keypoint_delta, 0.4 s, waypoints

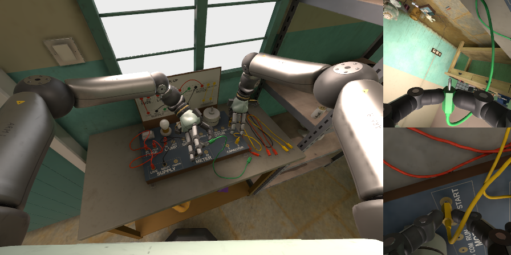R 206 578 525, -14 99 -8, 13 -6 -99, 6, tips 0 -13 144, 23 87 141, 0 11 146, -23 78 145. L 68 467 311, 64 45 -63, 53 33 78, 8, tips 0 15 129, 23 -95 136, 0 -10 131, -23 -96 135. Base. Head -1 50. Camera 657, 0 77 64, 100 0 0

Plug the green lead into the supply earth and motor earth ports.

R500517499501500494499501506t500526486i500500500m500461474r500499500 L500500501497497493505502505t500497499i500496497m500506496r500500500 B500500500
